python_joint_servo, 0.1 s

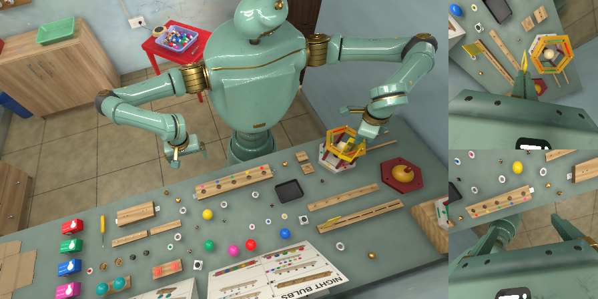R joints 132 76 -110 132 -113 117 -164, 337 -320 309, -1 1 -100, 0 -100 -1, 110. L joints 117 59 -95 115 144 -118 -35, 424 270 330, 2 0 -100, -75 66 -1, 2. Torso joints 337. Base. Camera 767 -185 1042, -51 0 -86, 19 98 -11
right.servo_j([2.296, 1.334, -1.921, 2.304, -1.980, 2.038, -2.869])
right.gripper.move(0.110)
left.servo_j([2.047, 1.026, -1.665, 2.009, 2.506, -2.058, -0.610])
left.gripper.move(0.002)
torso.move(0.337)
base.move(0.000, 0.000, 0.000)

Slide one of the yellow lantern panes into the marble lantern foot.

right.servo_j([2.296, 1.334, -1.921, 2.304, -1.981, 2.038, -2.868])
left.servo_j([2.058, 1.126, -1.643, 2.150, 2.552, -2.100, -0.695])
left.gripper.move(0.000)
